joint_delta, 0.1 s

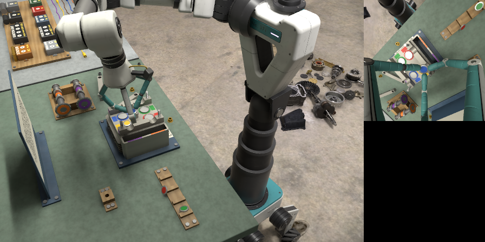R joints 100 38 -88 97 -76 101 -130, 461 -95 136, -17 -1 -99, 97 19 -16, 18, tips 0 -16 167, 13 9 167, -13 8 168. Torso joints 330. Camera 760 571 777, -42 -60 -68, -82 57 0

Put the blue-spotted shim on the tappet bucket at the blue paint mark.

R480569506506490527312485t500505498i496496497m504497498
